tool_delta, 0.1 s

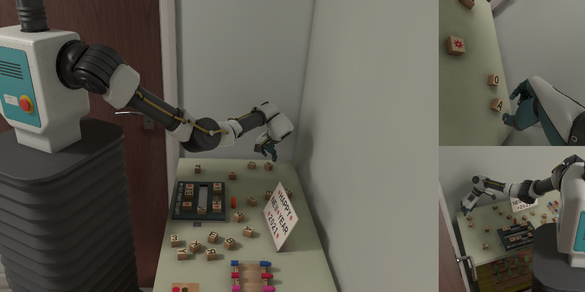R 212 706 1277, 34 91 25, -59 0 81, 20, tips 15 22 124, 15 72 125, 6 43 74, -10 40 66, -21 39 59. Base. Camera 1583, 1 46 89, 100 -2 0

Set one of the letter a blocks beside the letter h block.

R505502510499500499501t500500500i500500500m500500499r500500500l500500500 B500500500
